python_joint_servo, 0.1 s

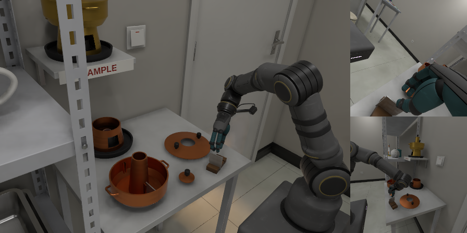R joints -39 26 -62 111 55 97 -139, 367 39 891, -12 14 -98, -16 97 16, 17, tips 13 25 105, 18 54 106, 3 54 106. Torso joints 441. Base. Camera -37 712 1427, 58 -65 -49, -71 -70 7
arm.servo_j([-0.686, 0.454, -1.081, 1.934, 0.956, 1.697, -2.420])
arm.gripper.move(0.017)
arm.move_thumb(0.013, 0.025, 0.105)
arm.move_index(0.018, 0.054, 0.106)
arm.move_middle(0.003, 0.054, 0.106)
torso.move(0.441)
base.move(0.000, 0.000, 0.000)

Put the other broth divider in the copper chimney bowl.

arm.servo_j([-0.641, 0.492, -1.049, 1.950, 0.986, 1.698, -2.478])
arm.move_middle(0.003, 0.053, 0.106)
